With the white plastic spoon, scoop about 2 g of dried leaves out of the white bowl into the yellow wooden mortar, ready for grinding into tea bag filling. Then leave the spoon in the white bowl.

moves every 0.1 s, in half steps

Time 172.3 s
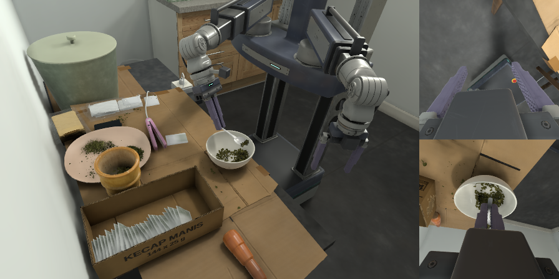C541 R514625412536587467567500574005e503570455 L590633378500600500401500511080e592570403

hold
hold
hold
R501498501
hold
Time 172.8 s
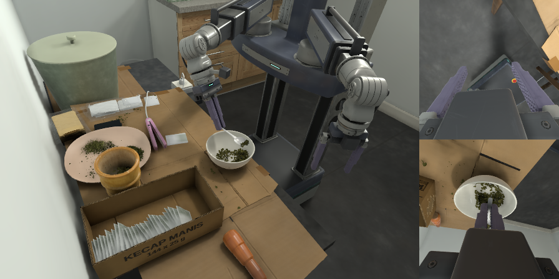C541 R514625412536587467567500574005e503570454 L590633378500600500401500511080e592570403

hold
hold
R499494501 L499494501
R499482501e500484500 L499482501e501484499
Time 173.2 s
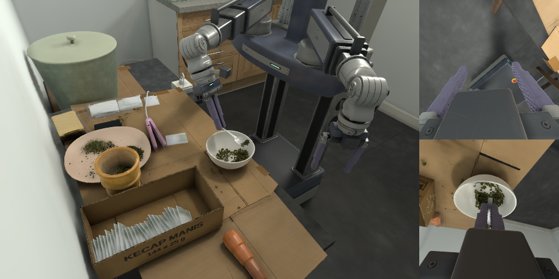C541 R514625412536587467567500574005e503570454 L589633378500600500401500511080e592570403

R499466501e500468500 L500466500e501468499
R500450500e497458503 L501450501e501458499
R500440500e497454506 L500440503e500454500
R499438501e496454507 L499438501e500454500
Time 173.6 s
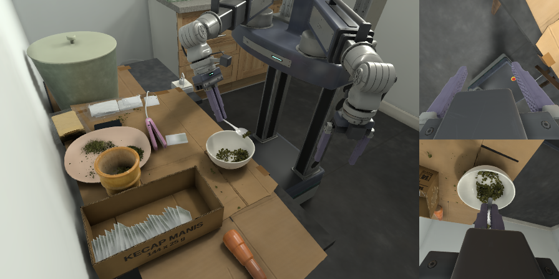C541 R515617411536587467567500574005e503562455 L590625378500600500401500511080e592562404

R499440501e497454506 L499436501e499454499
R499442501e500454503 L499438501e500454497
R500444500e501454501 L499438501e500454500
R501450501e504454499 L499446501e500454497
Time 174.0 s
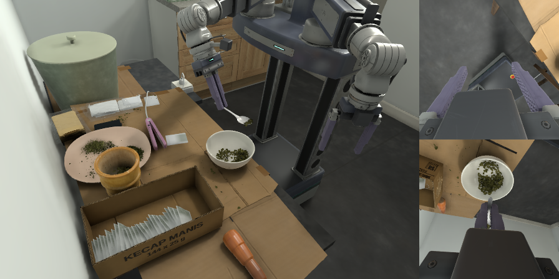C541 R514605411537587466567500574005e503552455 L590614378500600500401500511080e592552404

R500466503e506462497 L500460500e500462497
R499484501
hold
hold
